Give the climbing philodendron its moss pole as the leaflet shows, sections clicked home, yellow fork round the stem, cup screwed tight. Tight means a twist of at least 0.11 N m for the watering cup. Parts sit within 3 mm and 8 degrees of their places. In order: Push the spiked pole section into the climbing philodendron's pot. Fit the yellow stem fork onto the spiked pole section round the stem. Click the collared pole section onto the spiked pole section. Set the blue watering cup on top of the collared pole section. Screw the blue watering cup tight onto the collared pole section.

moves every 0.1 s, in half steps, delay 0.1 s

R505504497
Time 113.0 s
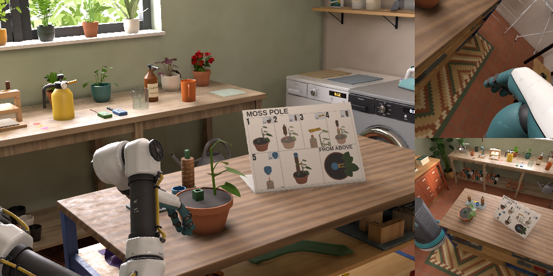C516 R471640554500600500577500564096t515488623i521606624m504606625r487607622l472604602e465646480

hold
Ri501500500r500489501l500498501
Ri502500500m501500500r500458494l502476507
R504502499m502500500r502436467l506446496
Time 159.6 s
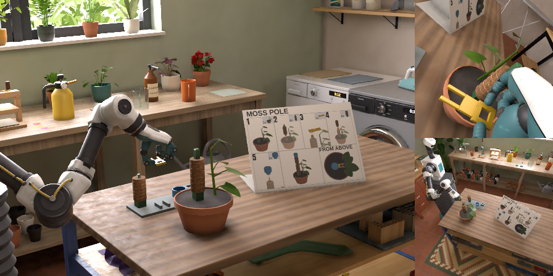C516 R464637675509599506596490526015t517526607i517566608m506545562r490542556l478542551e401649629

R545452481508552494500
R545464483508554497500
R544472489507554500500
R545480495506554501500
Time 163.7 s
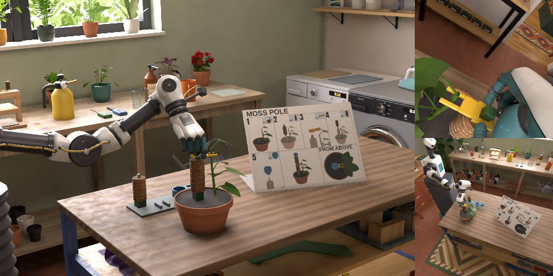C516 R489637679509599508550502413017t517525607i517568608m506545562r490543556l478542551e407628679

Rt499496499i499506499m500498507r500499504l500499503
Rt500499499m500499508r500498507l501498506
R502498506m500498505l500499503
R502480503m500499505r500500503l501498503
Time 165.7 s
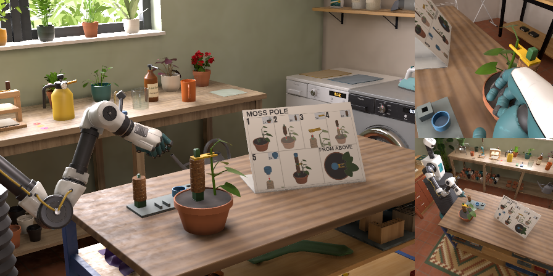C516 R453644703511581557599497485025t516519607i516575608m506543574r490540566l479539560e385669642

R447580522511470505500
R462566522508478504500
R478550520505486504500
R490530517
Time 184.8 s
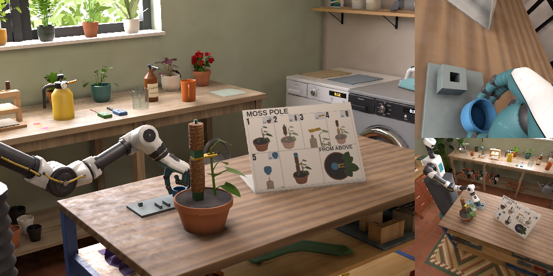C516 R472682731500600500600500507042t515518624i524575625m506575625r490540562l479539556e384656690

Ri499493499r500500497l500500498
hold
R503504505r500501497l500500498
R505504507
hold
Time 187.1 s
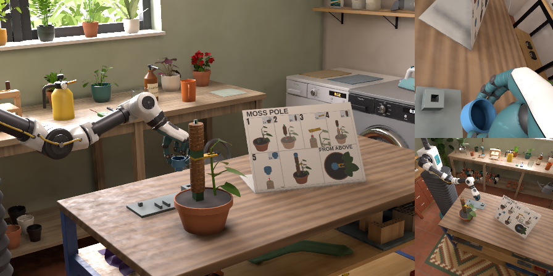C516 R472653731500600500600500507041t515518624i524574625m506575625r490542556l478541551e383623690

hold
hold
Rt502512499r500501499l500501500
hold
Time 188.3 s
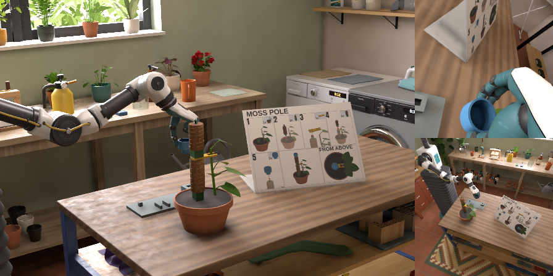C516 R481633723497600497595504532042t516518625i524574625m506574625r490543556l478542551e395612686

R538412456497458507500
R535414456499458506500
R533412453502458503500
R528414449504458502500
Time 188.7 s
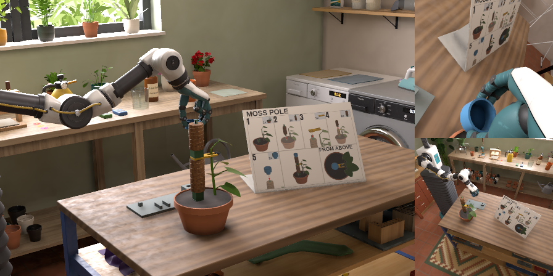C516 R487614712494600495580507560042t516518625i524574625m506574625r490543556l478542551e405596679

R524416447504456502500
R520424442504452499500
R519434436505452497500
R513450432507454495500
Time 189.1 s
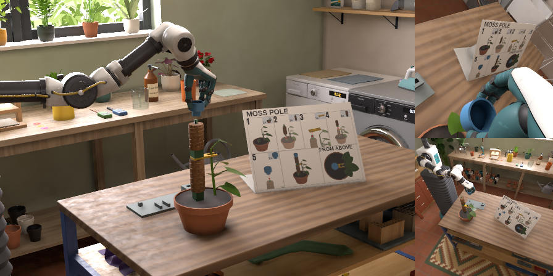C516 R490598698497600497554505584042t516518625i524574625m506574625r490543556l478542551e411580670

R510468430507456495500
R510492442505464497500
R510510459503476498500
R510514479502488499500t500512498
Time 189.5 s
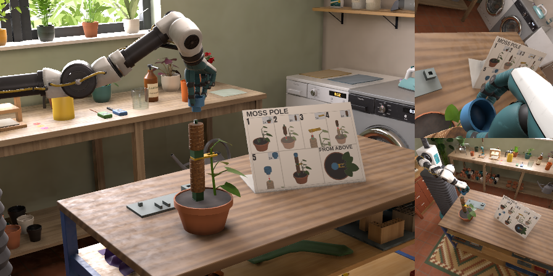C516 R490594686500600500532500595042t516518625i524574625m506574625r490543556l478542551e413574662

hold
R511502505
R511500505
hold
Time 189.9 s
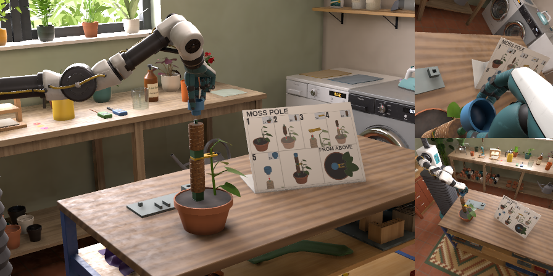C516 R489596684501600500528500596041t515518625i524574625m506574625r490543556l478542551e414575660

R511502495500500500500
R509508484499498498500
R509512484
R509514491
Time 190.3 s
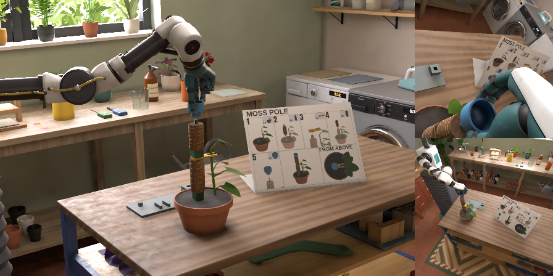C516 R489597681502600499528500596041t515518625i524574625m506574625r490543556l478542551e414577658

R509512499498500501500
R510510503
R509510506
R510510503
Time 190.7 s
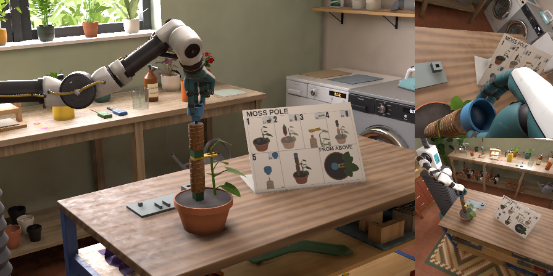C516 R489599680501600499527501596041t515518625i524574625m506574625r490543556l478542551e414580657

R510506503
hold
hold
R510504503501530502500
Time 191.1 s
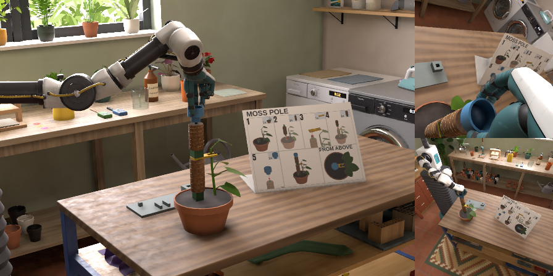C516 R489600680501600499527501596041t515518625i524574625m506574625r490543556l478542551e414581656

R508504504500560500500
R503504505500580500500
R503504505500596500500
R503504505502606499500
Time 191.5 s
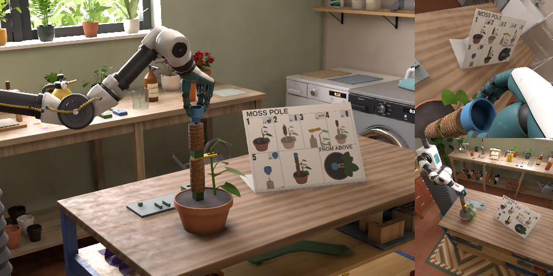C516 R489600679500600498573501568041t515518625i524574625m506575625r490543556l478542551e411598654

R503504505500612497500
R503504505500612500500
R503504505500614500500
R505504504499612498500
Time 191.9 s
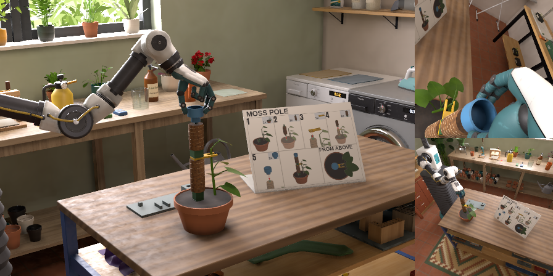C516 R489600680500600500600500493041t515518625i524574625m506575625r490543556l478542551e407603667

R504504502499610498500
R505504504499604498500t503512498
R505504504499592498500
R509504506499580498500t502510498i499494499m500495499
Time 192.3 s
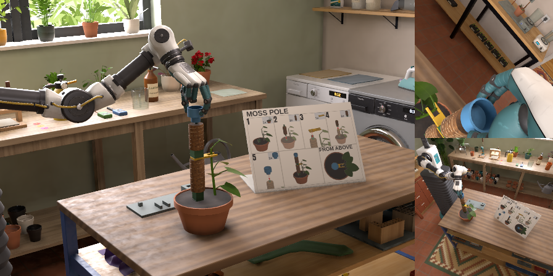C516 R489600679501600500574499433041t515518625i524574625m506575625r490543556l478542551e406595677

R511502505499556498500t500504500i499498500m500498500
R509502506497524500500t499500500i500501500m500501500
R508504504498486501500t500498500i500503500m500503500
R505504504498452501500t500496500i500505500m500505500
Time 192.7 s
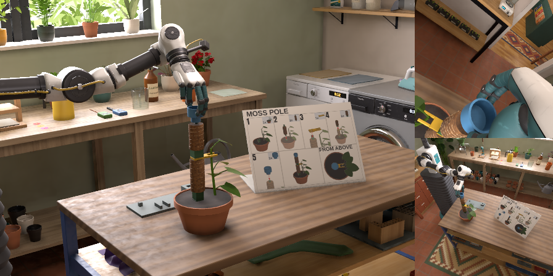C516 R489600679501600499554499416045t515516625i524576626m506576625r490543556l478542551e406584682

R503502505498432501500t500495500i500506500m500506500r500498504l501498502
R503500505498414501500t500496500i500504500m500504500l500499503
R503500505500400503500t500498500r500498507l501498506
R503500505500392503500t501500500r500499505l500499504
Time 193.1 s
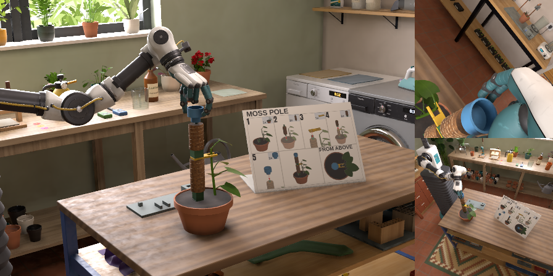C516 R489601679500600499588499453054t515512625i524581626m506581625r490541559l478541553e406597677

R503500505500392500500t500501500r500499504
R503500505500392500500r500500502l500500502
R505498507501390502500r500500502
R506498508502390503500r500500502
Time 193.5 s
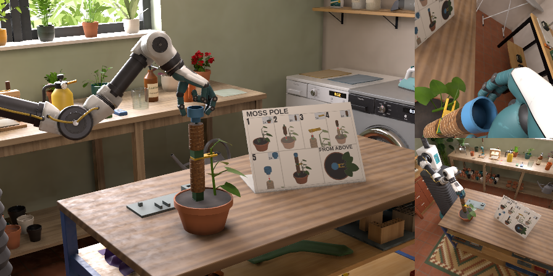C516 R489601679501600497591500540054t515512625i524581626m506581625r490540564l478540558e409603658

R506498505502392503500l500500501
R508498504503406500500
R511498505503420500500
R511498505501436502500t500505500i500495500m500495500l501499501
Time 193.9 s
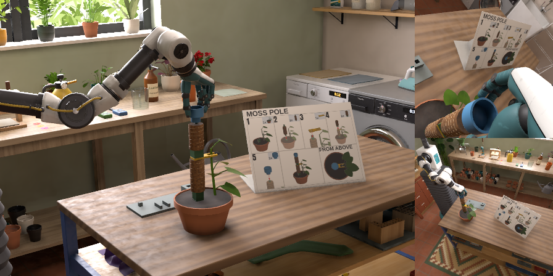C516 R489601680501600498543501590054t515512625i524581626m506581625r490540566l478540559e413589655

R511498505501454502500
R511498505502474499500t500505500i500495500m500495500
R510500503502490499500t500504500i500495500m500495500
Rt500499500i500494500m500495500
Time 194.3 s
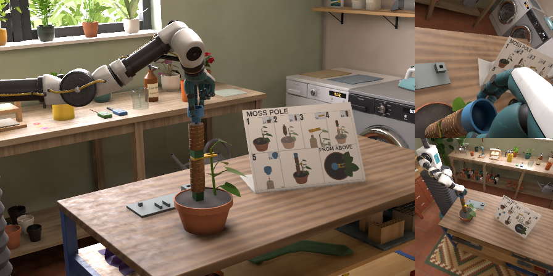C516 R489600680502600499521500598044t515516625i524575626m506576625r490540566l479539559e414578657

Ri500498500m500499500
Rt500505499m500498499
R512500504498514501500t500511499i499497499m500497499r500501498l500501498
R511502502498540501500t500513498i499494499m500495498r500500497l501500497
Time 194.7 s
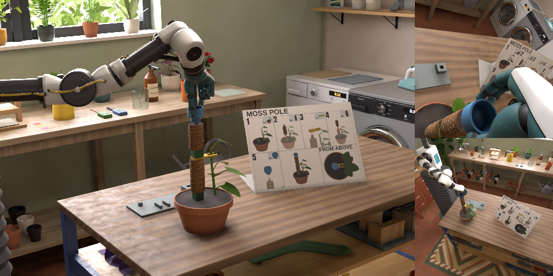C516 R489600680501600499524501597043t515517624i524574626m506575625r490540565l479539559e414580657

R508502504500562500500m500494498
R505502504502578499500t500511498i499492498m500493498r500500497l501500498
R505502504502590499500i499492499r500500497l500500498
R503502505500596500500l500500498
